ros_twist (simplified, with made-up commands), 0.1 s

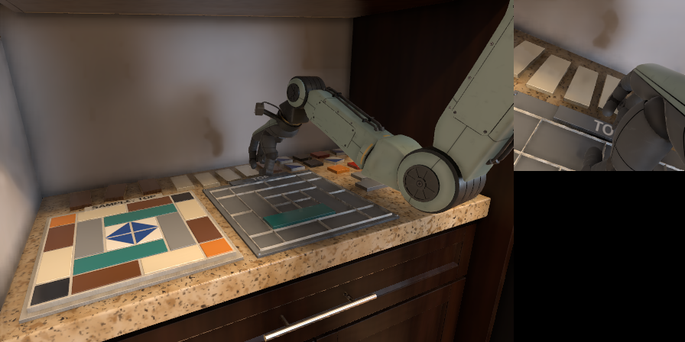R 700 73 41, 4 26 -97, 98 -19 -1, 31, tips 21 22 131, 21 91 132, 8 53 90, -13 48 80. Base. Camera -51 501 341, 82 -47 -32, -50 -86 -3

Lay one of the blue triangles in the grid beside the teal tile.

twist: {linear: {x: 0.003, y: -0.024, z: -0.001}, angular: {x: 0.00, y: 0.00, z: -0.09}}
gripper: {position: 0.032}
thumb: {thumb_x: 0.000, thumb_y: 0.000, thumb_z: 0.000}
index: {index_x: 0.000, index_y: 0.000, index_z: 0.000}
middle: {middle_x: 0.000, middle_y: 0.000, middle_z: 0.000}
ring: {ring_x: 0.000, ring_y: 0.000, ring_z: 0.000}
cmd_vel: {linear: {x: 0.000, y: 0.000}, angular: {z: 0.00}}
